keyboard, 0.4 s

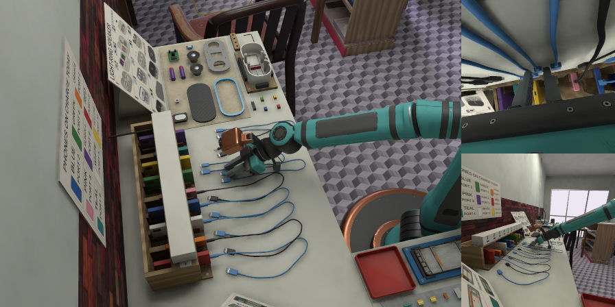R -33 1096 737, -80 59 -12, 15 0 -99, 18. Camera 1964, -2 81 59, 100 3 0

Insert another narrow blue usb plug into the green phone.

> r1 x18
